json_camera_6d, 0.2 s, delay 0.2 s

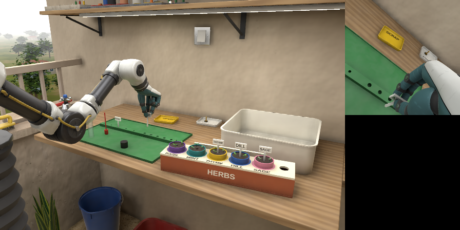R -104 -7 1132, 0 95 31, 50 -27 82, 0, tips 15 39 124, 24 54 126, 6 54 125, -10 42 57, -22 42 51. Base. Camera 479, -1 -95 -31
{"arm": {"position": [-0.104, -0.007, 1.132], "rotation": [-0.869, -0.153, 0.471, 0.495, -0.275, 0.824], "gripper": 0.000, "thumb": [0.015, 0.039, 0.124], "index": [0.024, 0.054, 0.126], "middle": [0.006, 0.054, 0.125], "ring": [-0.010, 0.042, 0.057], "little": [-0.022, 0.042, 0.051]}, "base": [0.000, 0.000, 0.000]}

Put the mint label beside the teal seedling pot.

{"arm": {"position": [-0.039, 0.003, 1.048], "rotation": [-0.892, -0.143, 0.430, 0.453, -0.276, 0.848], "gripper": 0.000, "thumb": [0.016, 0.047, 0.121], "index": [0.023, 0.049, 0.124], "middle": [0.005, 0.051, 0.124], "ring": [-0.010, 0.042, 0.057], "little": [-0.021, 0.041, 0.051]}, "base": [0.000, 0.000, -0.001]}
